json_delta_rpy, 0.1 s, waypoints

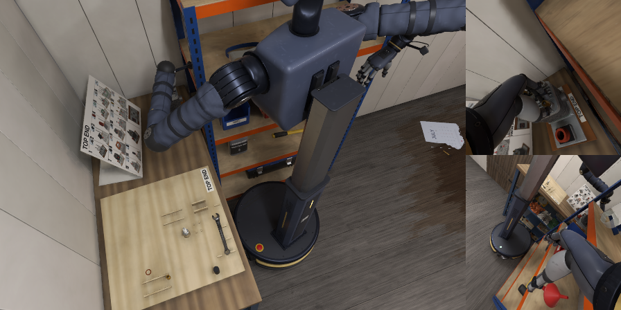R 18 -467 242, 0 0 -100, 13 99 0, 96, tips 15 -12 123, 21 106 124, 4 106 125, -13 107 122, -28 104 102. L 562 227 187, 0 0 -100, -98 22 0, 14, tips 15 -32 125, 24 -59 126, 6 -61 125, -10 -40 66, -22 -39 60. Base. Camera -430 560 1135, 47 -30 -83, -59 -81 -4

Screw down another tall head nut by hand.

{"right": {"position": {"x": -0.7, "y": 0.3, "z": -0.1}, "rotation": {"roll": 0.1, "pitch": 0.0, "yaw": 0.3}, "thumb": {"thumb_x": 0.0, "thumb_y": 0.1, "thumb_z": 0.0}, "index": {"index_x": 0.0, "index_y": -0.1, "index_z": 0.0}, "middle": {"middle_x": 0.0, "middle_y": -0.1, "middle_z": 0.0}}, "left": {"position": {"x": 0.0, "y": -0.1, "z": 0.0}, "rotation": {"roll": 0.2, "pitch": 0.2, "yaw": -5.3}, "grip": 0.10, "thumb": {"thumb_x": 0.0, "thumb_y": 1.3, "thumb_z": -0.3}, "index": {"index_x": 0.0, "index_y": 5.9, "index_z": -0.6}, "middle": {"middle_x": 0.0, "middle_y": 5.0, "middle_z": 0.0}, "ring": {"ring_x": -0.1, "ring_y": -0.1, "ring_z": -1.5}, "little": {"little_x": 0.4, "little_y": -0.1, "little_z": -0.6}}, "base": {"forward": 0.0, "left": 0.1, "turn_left": 0.0}}
